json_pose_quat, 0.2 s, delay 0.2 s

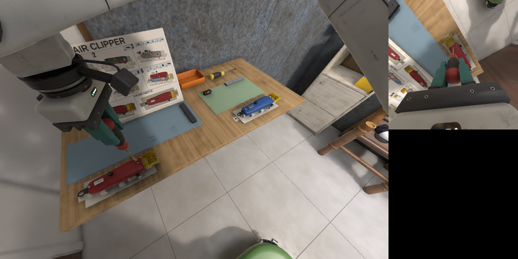R 732 243 1067, 0 0 -100, -92 39 0, 29. Base. Head -28 54. Camera 506 161 1304, 51 -27 -81, -47 -88 0
{"arm": {"position": [0.732, 0.243, 1.067], "rotation": [0.002, 0.554, -0.832, 0.000], "gripper": 0.029}, "base": [0.000, 0.000, 0.000], "head": [-0.488, 0.950]}

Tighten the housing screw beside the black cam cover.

{"arm": {"position": [0.729, 0.244, 1.064], "rotation": [0.005, 0.127, -0.992, 0.001], "gripper": 0.019}}
